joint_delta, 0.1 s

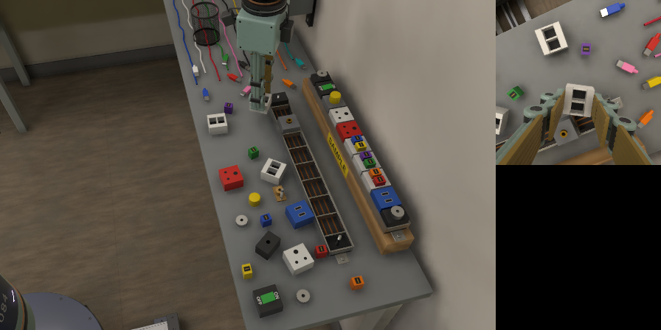R joints -22 39 98 0 42 54, 768 301 88, 1 0 -100, 52 85 1, 43. Torso joints 28. Base. Camera 532 -459 817, 16 60 -78, 97 -25 1

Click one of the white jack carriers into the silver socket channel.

R542494504500508590490 B500500500
